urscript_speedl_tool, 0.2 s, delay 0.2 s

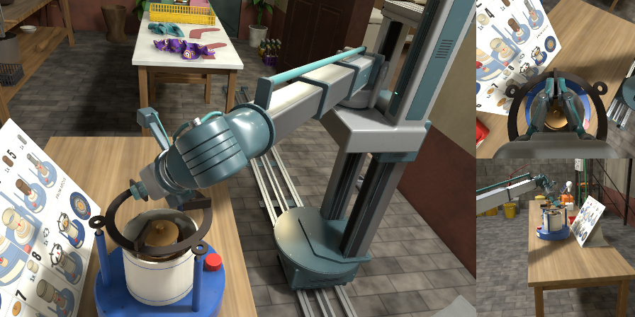R -128 392 473, -52 70 49, 68 0 73, 5. Camera 637, 6 55 83, 99 -10 0

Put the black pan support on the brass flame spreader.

speedl(in_tool([-0.032, -0.004, 0.035, 0.00, 0.00, 0.00]), a=5)
rq_move(255)
